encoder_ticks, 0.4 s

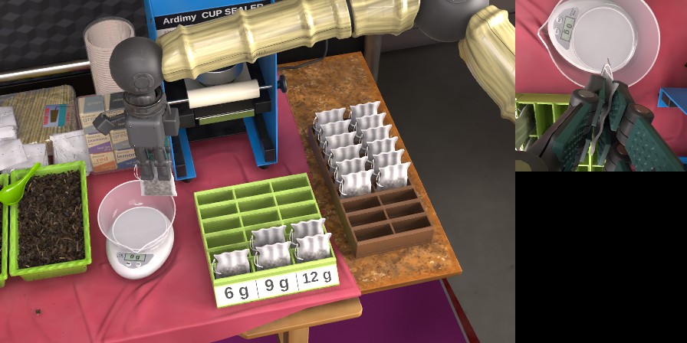R joints 116 24 62 74 117 82 16, 885 -127 186, -1 0 -100, 44 -90 -1, 6. Torso joints 423. Base. Camera 235 640 1274, 34 -58 -74, -87 -48 -2
3362,2326,2751,2890,3383,2985,2225,6,423,0,0,2048

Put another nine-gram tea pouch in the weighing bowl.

3326,2274,2749,2809,3379,2975,2218,4,423,0,0,2048
